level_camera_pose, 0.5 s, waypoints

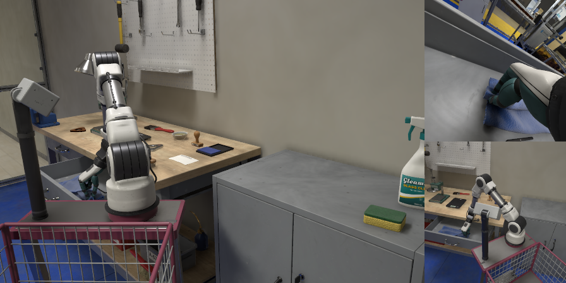R -552 655 1490, 0 100 0, -93 0 -36, 0, tips 15 37 125, 17 56 126, 7 45 63, -10 43 56. Camera 684, -1 28 96, 100 3 0
R362664622500600500407500464000t500500500i500500500m500500500r500500500

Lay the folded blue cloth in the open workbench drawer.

R362664622500600500407500464003t500492498i499510498m500497508r500498507
